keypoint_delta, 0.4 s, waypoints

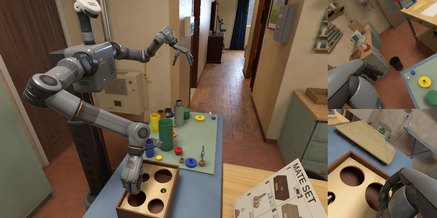R -124 590 473, 5 100 2, -35 3 -93, 0, tips 17 40 108, 24 51 110, 6 44 75, -13 40 67. L 115 287 1218, 0 100 0, -99 0 11, 96, tips 17 13 122, 29 -106 123, 6 -107 125, -18 -107 121. Base. Camera 663, -2 46 89, 100 4 0

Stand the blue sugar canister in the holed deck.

R500476500t500501498i500497498m500500495r500500496 L500500501 B500500500
